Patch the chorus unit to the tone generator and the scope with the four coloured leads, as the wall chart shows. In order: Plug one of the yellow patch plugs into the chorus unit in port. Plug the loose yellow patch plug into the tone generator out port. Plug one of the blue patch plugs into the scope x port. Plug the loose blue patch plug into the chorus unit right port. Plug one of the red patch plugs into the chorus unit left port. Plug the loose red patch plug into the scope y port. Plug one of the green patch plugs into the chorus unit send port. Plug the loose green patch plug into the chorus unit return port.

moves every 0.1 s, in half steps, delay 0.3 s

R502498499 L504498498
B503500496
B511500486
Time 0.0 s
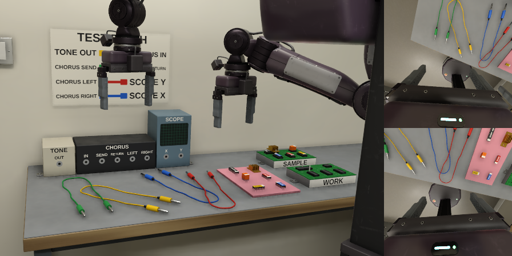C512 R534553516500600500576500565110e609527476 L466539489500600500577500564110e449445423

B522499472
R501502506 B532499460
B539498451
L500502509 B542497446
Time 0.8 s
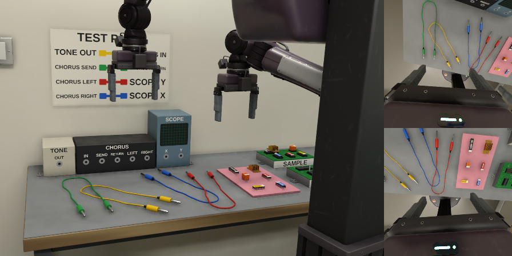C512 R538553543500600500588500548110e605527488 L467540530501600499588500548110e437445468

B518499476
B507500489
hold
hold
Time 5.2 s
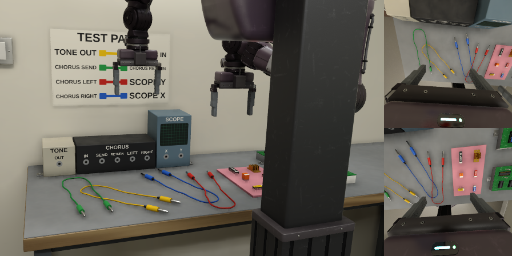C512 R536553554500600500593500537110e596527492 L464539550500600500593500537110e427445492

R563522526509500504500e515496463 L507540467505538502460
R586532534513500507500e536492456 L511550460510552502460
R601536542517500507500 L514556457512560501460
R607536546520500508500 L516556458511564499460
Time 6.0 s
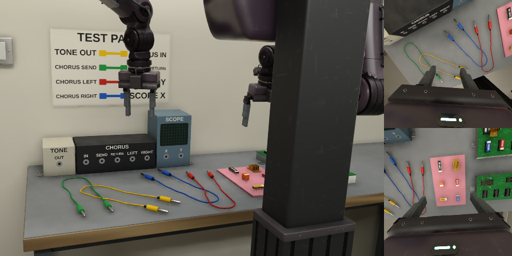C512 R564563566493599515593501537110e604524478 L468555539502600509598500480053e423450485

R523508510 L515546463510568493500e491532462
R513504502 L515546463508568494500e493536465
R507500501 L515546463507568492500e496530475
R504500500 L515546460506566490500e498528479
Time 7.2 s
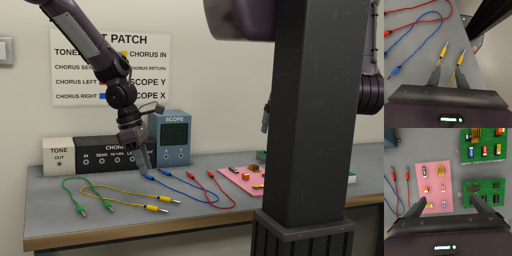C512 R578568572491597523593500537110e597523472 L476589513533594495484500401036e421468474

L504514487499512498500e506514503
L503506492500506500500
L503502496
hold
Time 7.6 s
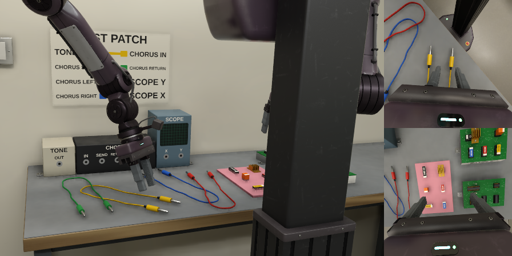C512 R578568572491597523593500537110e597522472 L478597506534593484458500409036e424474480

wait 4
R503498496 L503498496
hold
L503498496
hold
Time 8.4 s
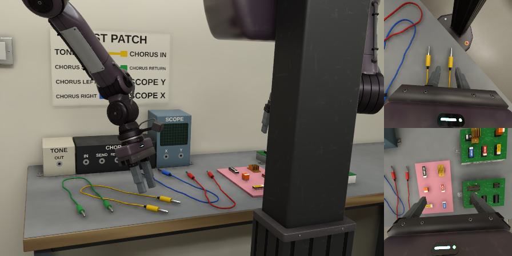C512 R578568572491597523593500537110e597522472 L478597506533593484457500410036e425475480

L502498499
L504502498
L507518492
L510536484502498499500
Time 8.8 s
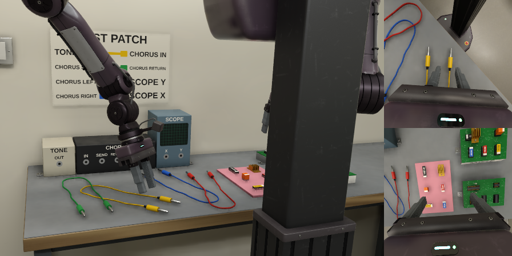C512 R578568572491597523593500537110e597522471 L478597505533593484457500410036e425475480

L511544483
L512544485
L511532492500500500500
L509520495
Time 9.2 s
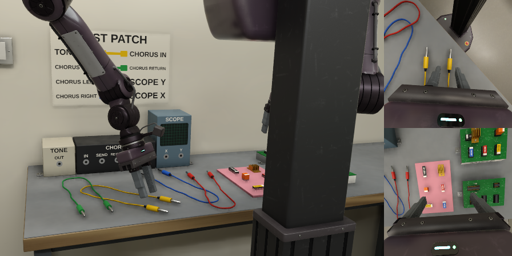C512 R578568572491597523593500537110e597522471 L479601504534593484457500410036e426477480

L506510499
L504504495
hold
hold
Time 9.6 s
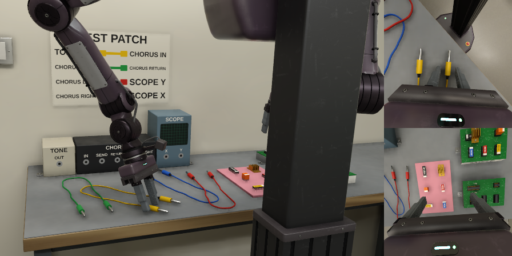C512 R578568572491597523593500537110e597522471 L481609502534593484458500409036e428483482

L504502498500500500464
hold
hold
L504502498
hold
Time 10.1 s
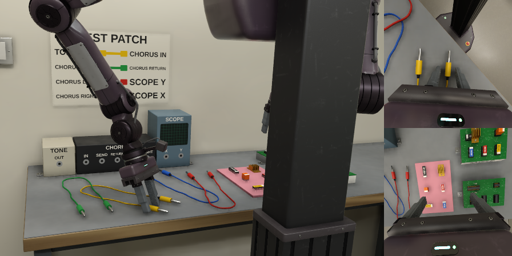C512 R578568572491597523593500537110e597522471 L481609502534593484458500409030e428483482

hold
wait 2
L504472498
L503440501500496500500
R504498498 L492422511500476500500
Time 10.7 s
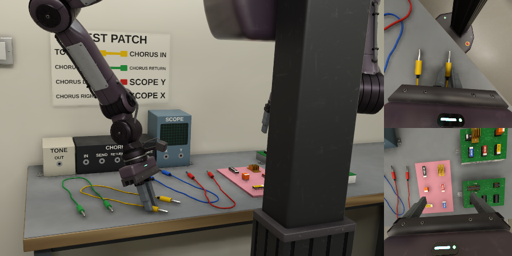C512 R578568572491597523593500537110e597522471 L481609501534593484458500409013e428483482

L482422521500456500500e469452444
L466442534499442498500e476460445
L453466547499436498500e486476456
L447484555500434500500
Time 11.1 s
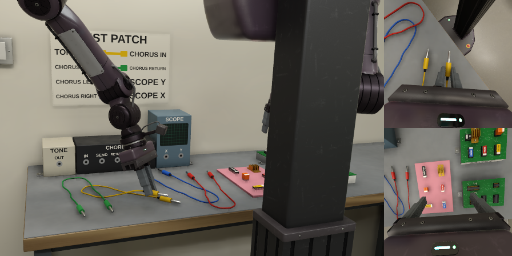C512 R578568572491597523593500537110e597522471 L479595504536593491474500403013e422474472

L445494556500434500500
L446498553500434500500
L446498548500434500500
L450496546501434502500
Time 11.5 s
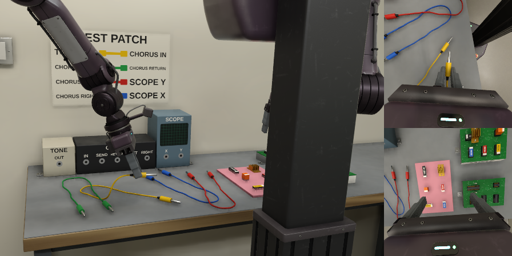C512 R578567572491597523593500537110e597523471 L469590514537593506517500401013e420470465

L448496547501432502500
L448498547500432500500
L448498547500434500500e500500504
L445496547500434500500
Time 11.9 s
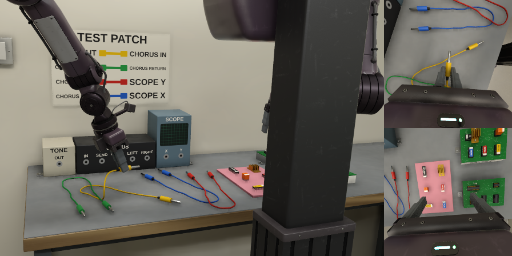C512 R578567572491597523593500537110e597523471 L457590525529593523563500422013e420470460

L445496547500434500500
L444498545500434500500
L442498548501434502500
L440506549501434502500
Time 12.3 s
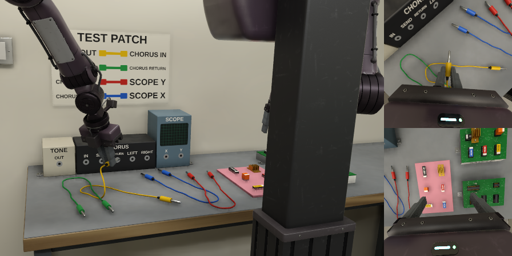C512 R578568572491597523593500537110e597523471 L445589536514593535593499463013e420471460

L444516552500436500500
L454532546500446500500
L468542537498460501500e524536555
L483538524500478500500e520528543
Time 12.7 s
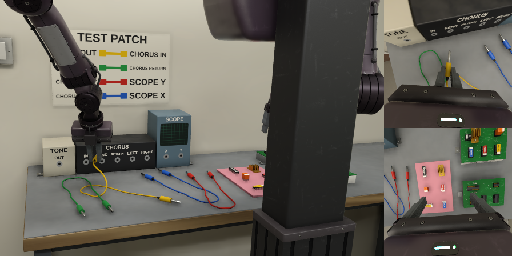C512 R578567572491597523593500537110e597523471 L431591546496593538599499513013e421475464

L494524514501492502500
L499514503
L502504499
L502500499
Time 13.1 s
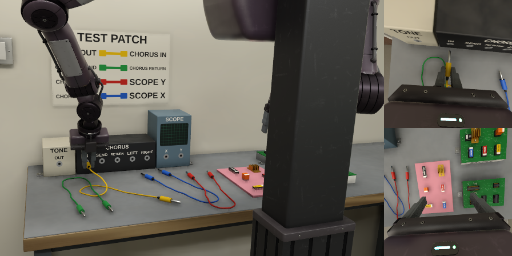C512 R578568572491597523593500537110e597522471 L425600554486593535593500538013e426483475

hold
hold
hold
L500496509500502500500
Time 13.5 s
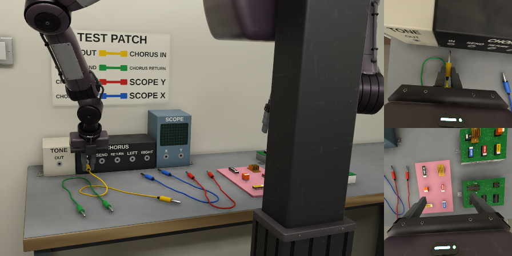C512 R578567572491597523593500537110e597522471 L425601554486593535593500537013e427484475

L499496519
L496496522
L494498519
L494498519
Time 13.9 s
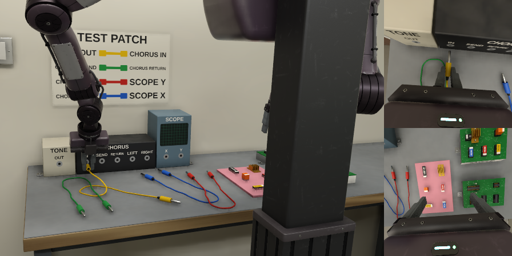C512 R578567572491597523593500537110e597522471 L424600557487593535593500537013e427484477

L495496521
L495496521
L494496523
L492496527
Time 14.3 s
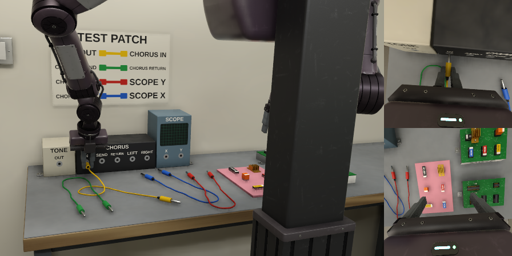C512 R578567572491597523593500537110e597522471 L422601561487593534593500537012e429485481

L492496527
L491496530
L490498532
L492498527
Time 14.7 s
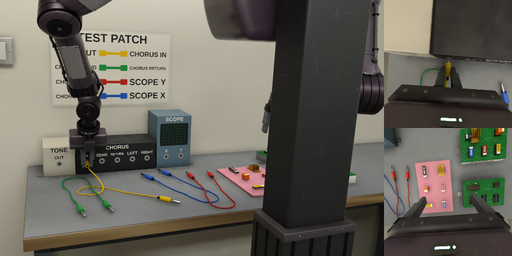C512 R578567572491597523593500537110e597523471 L421600563487593533593500536012e431486484

L495498521
L495496521
hold
hold
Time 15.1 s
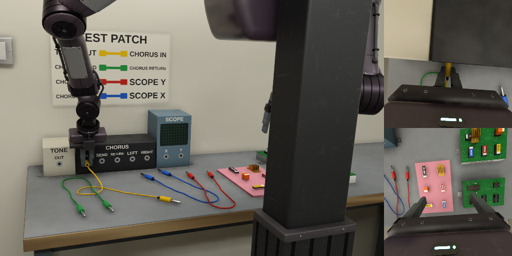C512 R578567572491597523593500537110e597523472 L421601565487593533593500537012e432487486

L494496519
L498498510
L503496501
L504496498
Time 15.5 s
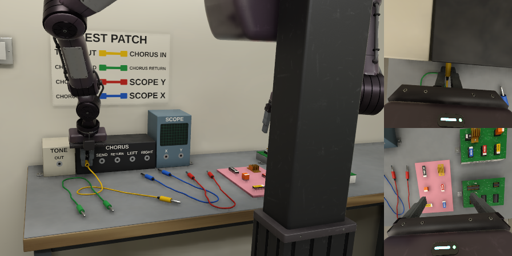C512 R578567572491597523593500537110e597523472 L421601565487593533593500537012e432487486

hold
L504496500
hold
L504496500503500501524
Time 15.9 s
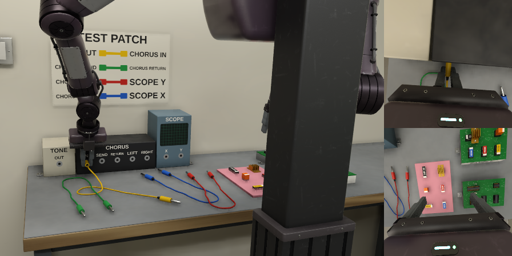C512 R578568572491597523593500537110e597523471 L421601565487593534593500537012e431486484

hold
hold
hold
hold
hold
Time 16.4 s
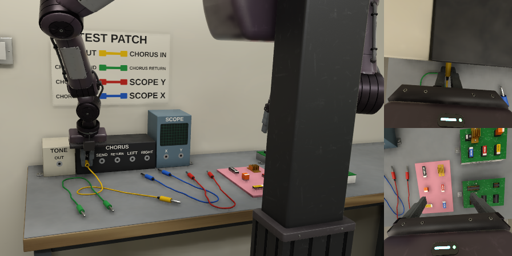C512 R578567572491597523593500537110e597522471 L421601565486593534593500537012e431486484

hold
hold
hold
hold
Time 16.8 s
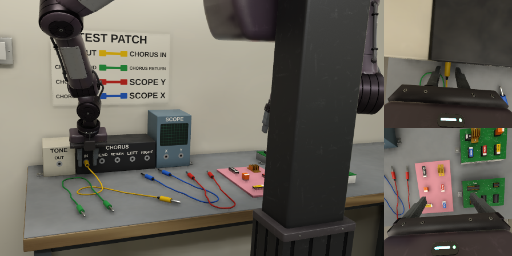C512 R578567572491597523593500537110e597522471 L421600565486593535593500537036e431486484

L503494496500502500500
L510476488500506500500e486480491
L521456475500514500500
L540454464500536500500
L560466455500556500500
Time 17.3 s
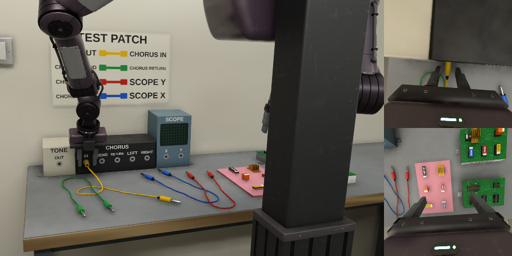C512 R578568572491597523593500537110e597522471 L422599564487593535594500535036e429484482

L569482455501566502500
L571494459501568502500
L569500459500568500500e493484495
L566500461500570500500
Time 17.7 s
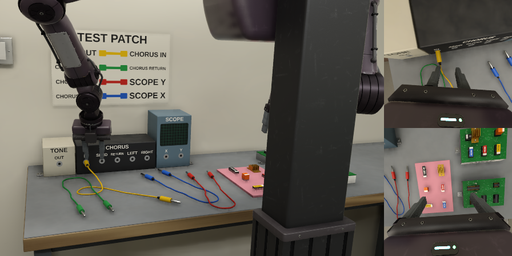C512 R578567572491597523593500537110e597522471 L431591557498593537600500505036e424478475

L561498461500570500500
L562498459500570500500
L562498459500570500500
L562498459501570502500
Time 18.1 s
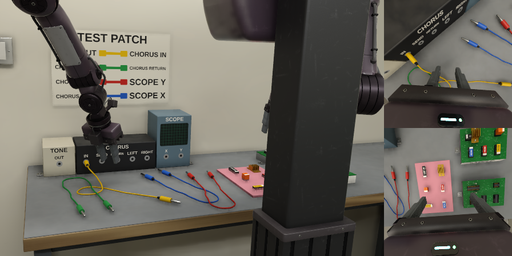C512 R578568572491597523593500537110e597523471 L445591548517593534589501454036e422474472

L561500457501570502500e504490529
L559500458498570501500
L559498458498568501500
L562498454500568500500
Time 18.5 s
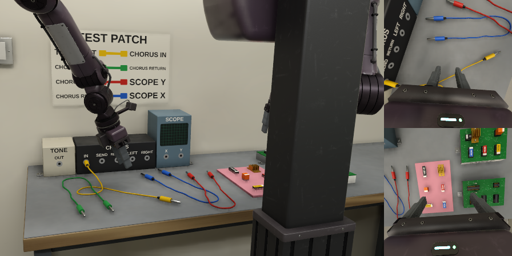C512 R578567572491597523593500537110e597523471 L458591539531593521553501415036e422473473

L564500451500570500500
L564502451500568500500e520498551
L562510454500560500500e524500555
L553518459501550502500e525516543
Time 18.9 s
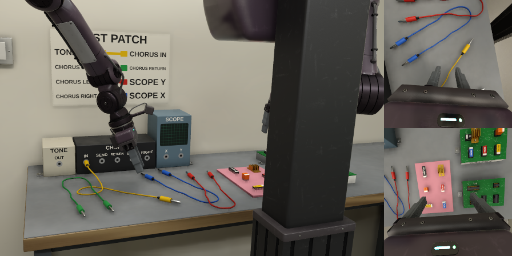C512 R578567572491597523593500537110e597523471 L473592528537593499496501400036e425471483

L534522475501532502500e519526524
L517522489500514500500e514526509
L503516494
L501508497
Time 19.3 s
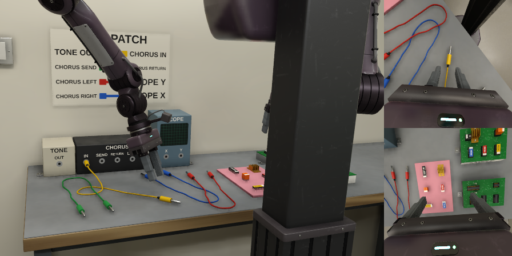C512 R578568572491597523593500537110e597523471 L484595520534593486460501409036e429474491

hold
L502500499
hold
hold
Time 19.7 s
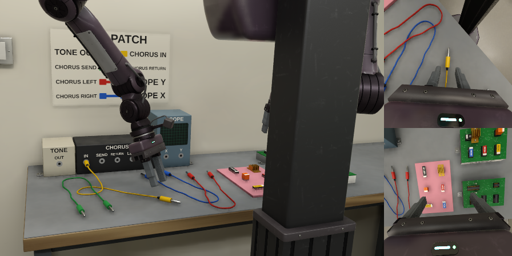C512 R578567572491597523593500537110e597522471 L484598520534593486458501409036e430476492

L510524497498500501500
L519550493496500500500
L520550492
L516536496
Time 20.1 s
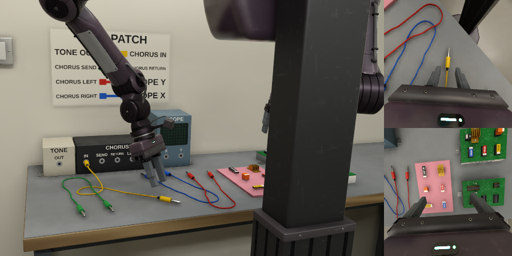C512 R578568572491597523593500537110e597522471 L484598520534593486458501409036e430476492

L509520495
L504510495
hold
hold
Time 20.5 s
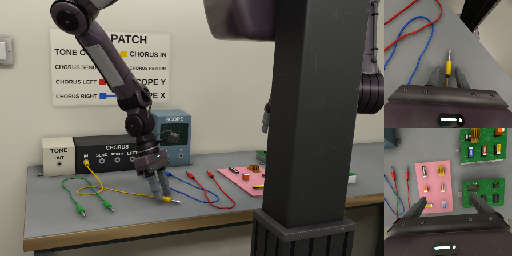C512 R578568572491597523593500537110e597522471 L488609518534593483458499409036e436484495

hold
L502498499501500502464
L502498499
L502498499500500500500
hold
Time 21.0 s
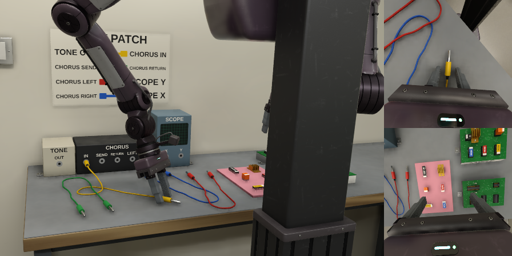C512 R578568572491597523593500537110e597522471 L488609518534593484458499409036e436484495

hold
hold
hold
hold
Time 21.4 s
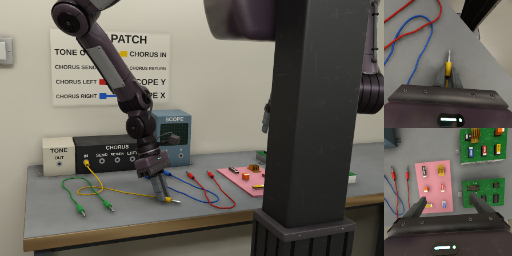C512 R578568572491597523593500537110e597522471 L488609518534593484458499409012e436484495

L501470497
L499440498500496500500
L485422506500478500500
L468420512500456500500
L444440518500444500500e456458433
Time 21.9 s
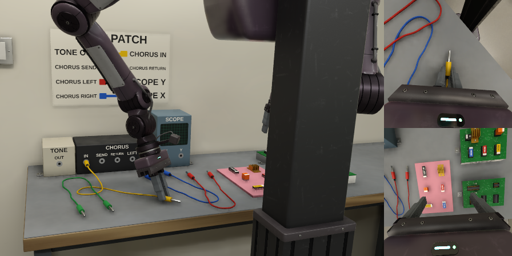C512 R578568572491597523593500537110e597522471 L488607518534593484458499409012e435483494

L426470523501438497500
L419488526501434497500
L419496526500434500500
L423498525500434500500
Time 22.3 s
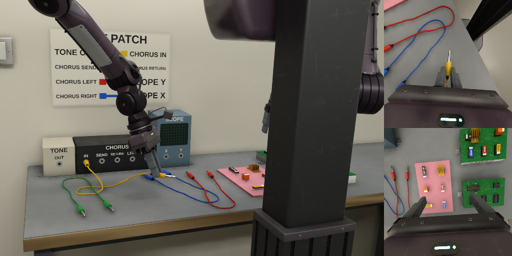C512 R578568572491597523593500537110e597522471 L481591521536593494485500401012e425473482

L423498525501434502500
L424498524501434502500
L424498524500434500500
L422498523500432500500e497494481
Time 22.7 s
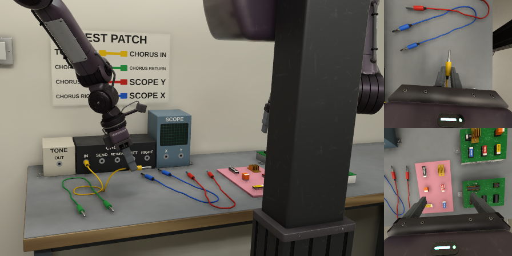C512 R578567572491597523593500537110e597522471 L461590528535593515541499409012e420471466

L422496523500432500500
L422496523501434502500
L421496521501434502500
L418496520500434500500
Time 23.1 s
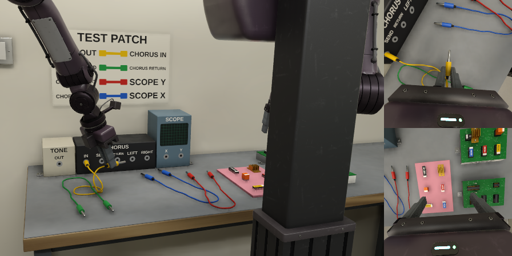C512 R578567572491597523593500537110e597523471 L446590532525593528577499436012e420470462

L415498519500434500500
L413504523500436500500
L415512527501438502500
L432530529501446502500
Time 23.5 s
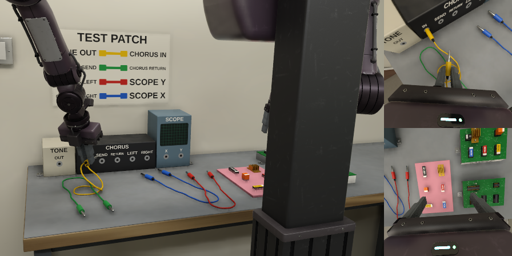C512 R578567572491597523593500537110e597523471 L427589537507593537598500481012e420470459

L452544529500458500500e518538556
L475542522500478500500
L490526516501494502500
L500514504
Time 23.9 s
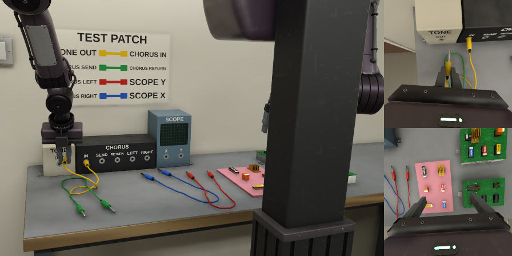C512 R578567572491597523593500537110e597523471 L408595544489593536595499531012e423477467

L503504501
L502500499
hold
hold
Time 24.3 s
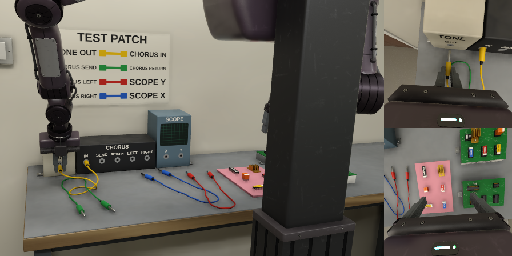C512 R578568572491597523593500537110e597522471 L405600547486592536593500536012e424480471

hold
hold
L500496504498500501500
L496496513
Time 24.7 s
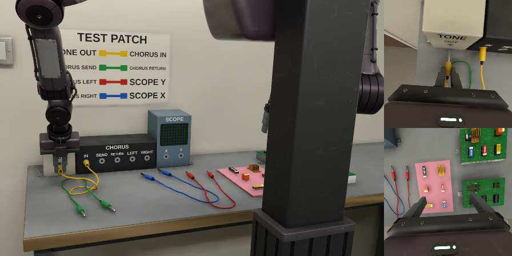C512 R578567572491597523593500537110e597522471 L405600547486592536593500536012e425481471

L495498521
L494498519
L494498519
L494496519
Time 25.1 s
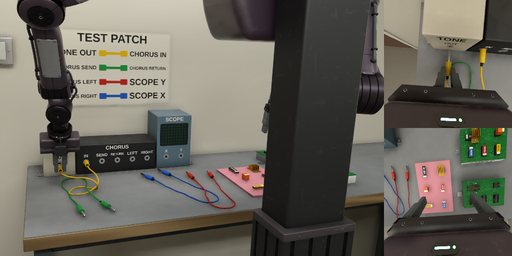C512 R578567572491597523593500537110e597522471 L404600549486593535593500536012e426482474

L494496519
L492496524501498502500
L491496530
L490496528
